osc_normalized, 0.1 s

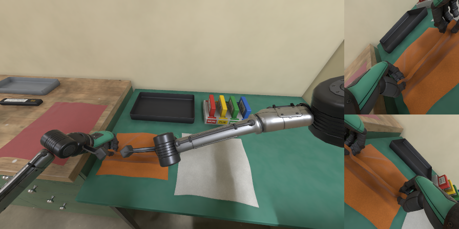R 408 71 878, 1 -1 -100, 99 17 1, 0, tips 16 43 122, 21 58 125, 4 58 125, -12 56 122, -28 58 110. L 406 280 865, 1 1 -100, -98 20 -1, 0, tips 16 -44 122, 21 -59 125, 5 -57 125, -12 -54 121, -27 -56 109. Base. Head 6 38. Camera 120 8 1351, 73 8 -67, 10 -100 -1

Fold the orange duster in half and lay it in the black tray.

[0.011, 0.001, -0.001, 0.000, 0.000, 0.000, 0.57, -0.001, -0.016, 0.004, 0.000, 0.008, 0.001, 0.000, 0.000, 0.000, 0.000, 0.013, 0.001, 0.003, 0.010, 0.000, 0.000, 0.000, 0.000, 0.000, 0.000, 0.000, 1.00, 0.000, 0.000, 0.000, 0.000, 0.000, 0.000, 0.000, 0.000, 0.000, 0.000, 0.000, 0.000, 0.000, 0.000, 0.000, 0.000, 0.000, 0.000, 0.000, 0.000]
